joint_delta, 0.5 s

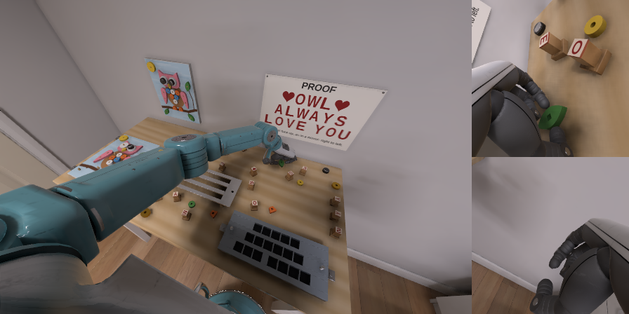R joints 82 122 -80 136 73 -47 34, 329 -473 166, 0 0 -100, 99 -17 0, 9, tips 18 29 106, 18 64 108, 7 43 74. L joints 77 6 -77 41 79 -43 -37, 668 28 -3, 17 9 -98, -47 88 0, 18, tips 17 -24 107, 17 -69 108, 7 -43 74. Torso joints 265. Base. Head 23 46. Camera 159 31 521, 64 27 -72, 39 -92 0

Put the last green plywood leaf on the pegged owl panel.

R500500500500500500500501t500500500i501500500m500500500 L501499500499500499500491t501495499i501509500m500500500 E500500
